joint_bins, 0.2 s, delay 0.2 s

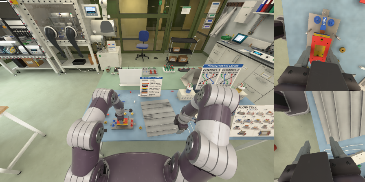R joints 25 12 38 111 0 19 -115, 335 -316 174, 1 0 -100, 100 0 1, 64. L joints -8 38 36 83 0 22 99, 456 130 84, 1 0 -100, 100 0 1, 55. Torso joints 838. Base. Camera 25 -2 868, 72 -1 -69, -1 -100 0

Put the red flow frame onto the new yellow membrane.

128 128 128 128 128 128 128 174 128 130 128 127 128 127 128 142 128 128 128 128
